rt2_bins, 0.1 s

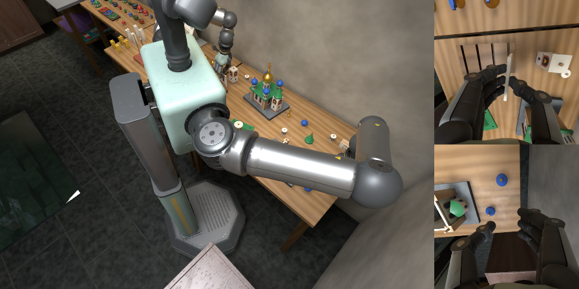R 524 -320 973, 0 0 -100, 36 -93 0, 39, tips 0 -29 145, 23 27 147, 0 28 147, -23 27 146. L 351 481 947, -10 11 -99, 97 25 -7, 0, tips 0 10 143, 23 -7 146, 0 -7 146, -23 -7 146. Base. Camera -33 -574 1865, 16 54 -82, 93 -36 -5

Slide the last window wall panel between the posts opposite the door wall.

0 128 128 128 128 128 128 175 128 128 128 128 128 128 128 128 128 128 128 128 133 112 136 128 128 108 255 128 128 128 128 128 128 128 128 128 128 128 128 128 128 128
